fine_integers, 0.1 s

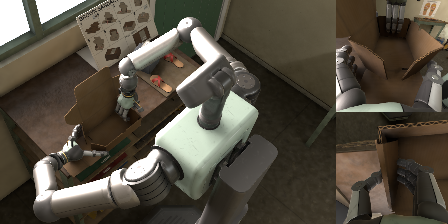R 505 -111 887, 0 0 -100, 3 100 0, 23, tips 0 -21 143, 23 20 145, 0 20 145, -23 19 145. L 517 90 874, -4 -98 -20, -100 4 1, 126, tips 0 91 136, 23 -89 137, 0 -89 137, -23 -89 137. Base. Camera -224 608 2348, 34 -47 -81, -74 -67 8
50495,-11141,88706,426,31373,-22,2286,0,-2076,14298,2303,1980,14512,0,1980,14492,-2303,1948,14522,51715,9032,87373,13244,-13776,10708,12610,0,9078,13558,2303,-8892,13696,0,-8860,13702,-2303,-8862,13725,0,0,0

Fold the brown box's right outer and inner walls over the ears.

50502,-10515,89137,425,31367,-19,2855,0,-2217,14447,2303,2239,14611,0,2185,14587,-2303,2029,14614,51716,9040,87368,13249,-13777,10707,12610,0,9061,13571,2303,-8969,13669,0,-8868,13692,-2303,-8934,13746,-9,-5,2
